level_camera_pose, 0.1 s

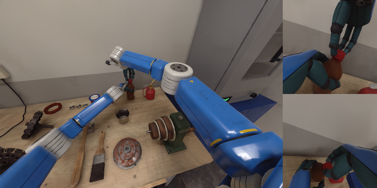R -89 336 618, -1 100 0, 45 0 89, 23, tips 14 28 124, 22 64 125, 4 67 125. L -86 415 617, 66 53 54, 63 0 -77, 59, tips 15 -10 124, 21 -83 125, 4 -85 125. Base. Camera 1412, 0 61 80, 100 0 0
R478584405499600500545500589023t500500500i500500500m500500500 L479604404566553554563500423059t500500500i500500500m500500500 B500500500

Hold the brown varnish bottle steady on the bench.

R478585405500600500564500577008t502519494i499490497m500492497 L479604404566553554563500423044t503466493i499522497m500513498
